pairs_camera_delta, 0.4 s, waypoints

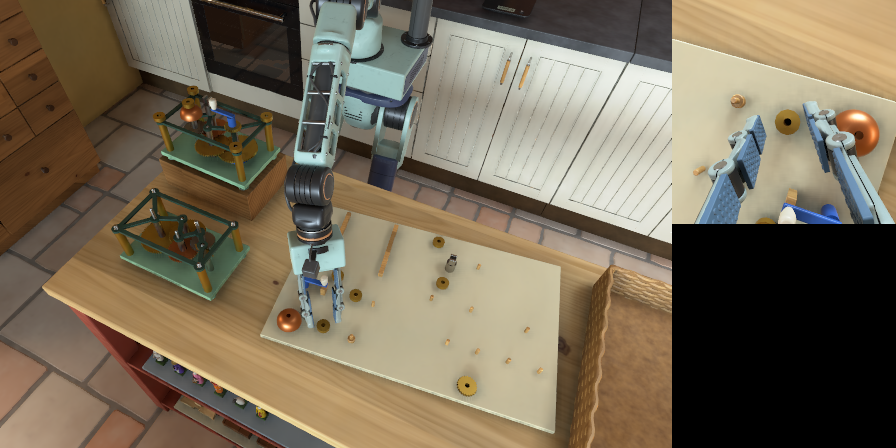R -27 176 909, 7 86 50, -98 16 -14, 42. Base. Camera 1703, 1 -63 -77

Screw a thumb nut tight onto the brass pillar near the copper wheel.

position x=+0 y=+17 z=+21
